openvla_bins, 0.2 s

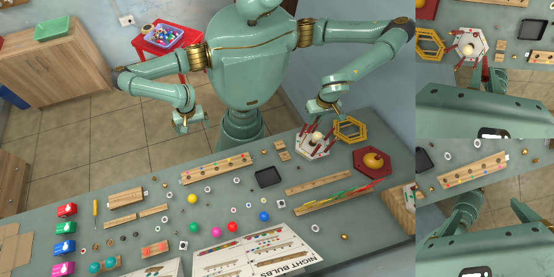R -61 -39 885, 12 49 86, -97 23 0, 110. L 446 -74 888, 11 50 86, -99 16 3, 15. Base. Camera 1042, -11 -50 -86

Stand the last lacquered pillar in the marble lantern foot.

128 128 128 128 128 128 255 128 128 129 128 128 128 0 128 128 128
